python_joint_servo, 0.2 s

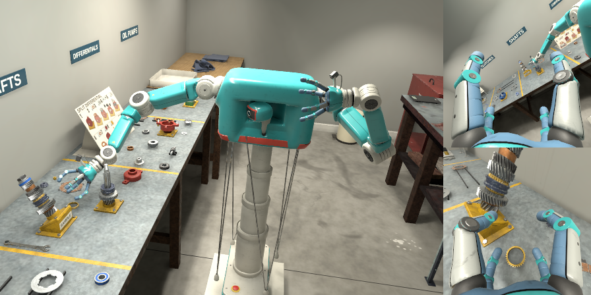R joints 4 74 -36 69 -24 -22 -103, 431 -771 89, 72 -53 -44, -67 -38 -64, 85, tips 0 -49 123, 49 0 123, 0 49 123, -49 0 123. L joints 54 41 -3 108 -66 71 -104, 417 116 566, 2 -99 -14, -99 -4 12, 126, tips 0 73 123, 73 0 123, 0 -73 123, -73 0 123. Torso joints 559. Base. Camera 1672 -6 957, -90 -10 -43, -14 99 6
right.servo_j([0.066, 1.289, -0.635, 1.200, -0.413, -0.391, -1.806])
right.gripper.move(0.085)
right.move_thumb(0.000, -0.049, 0.123)
right.move_index(0.049, 0.000, 0.123)
right.move_middle(0.000, 0.049, 0.123)
right.move_ring(-0.049, 0.000, 0.123)
left.servo_j([0.944, 0.710, -0.053, 1.889, -1.158, 1.245, -1.810])
left.gripper.move(0.126)
left.move_thumb(0.000, 0.073, 0.123)
left.move_index(0.073, 0.000, 0.123)
left.move_middle(0.000, -0.073, 0.123)
left.move_ring(-0.073, 0.000, 0.123)
torso.move(0.559)
base.move(0.000, 0.000, 0.000)

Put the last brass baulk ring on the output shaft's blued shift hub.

right.servo_j([0.075, 1.204, -0.611, 1.119, -0.508, -0.365, -1.783])
right.gripper.move(0.086)
right.move_middle(0.000, 0.050, 0.123)
right.move_ring(-0.050, 0.000, 0.123)
